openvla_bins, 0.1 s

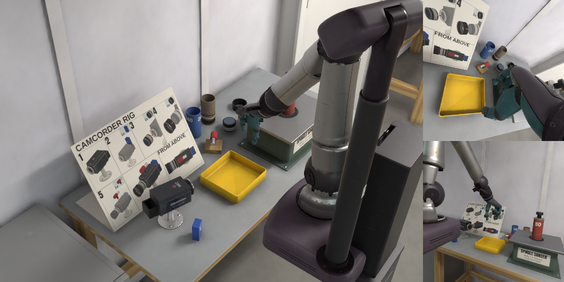R 117 -23 1705, -4 78 63, -41 -59 70, 38, tips 15 10 124, 15 83 125, 6 44 74, -10 40 66, -21 39 60. Camera 1298, 0 -77 -64

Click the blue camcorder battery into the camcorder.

124 131 128 128 131 129 102 128 128 128 128 128 128 128 128 128 128 128 128 128 128 128
